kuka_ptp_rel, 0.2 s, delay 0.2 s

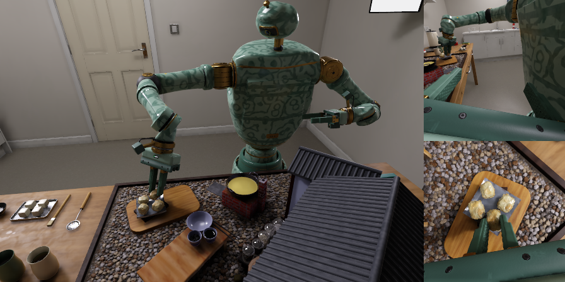R joints 111 74 -104 97 -135 83 37, 568 -501 876, 35 -24 -91, -55 -84 1, 21. L joints 12 52 -15 138 -73 66 -99, 304 91 952, -16 -98 -7, -94 17 -28, 110. Torso joints 216. Camera 1129 -367 1348, -87 7 -49, 9 100 -3

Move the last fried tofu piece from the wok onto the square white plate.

R: PTP_REL {A1 -0.09, A2 -0.14, A3 0.01, A4 -0.10, A5 -0.01, A6 -0.08, A7 0.11}
R: GRIP(33.7)
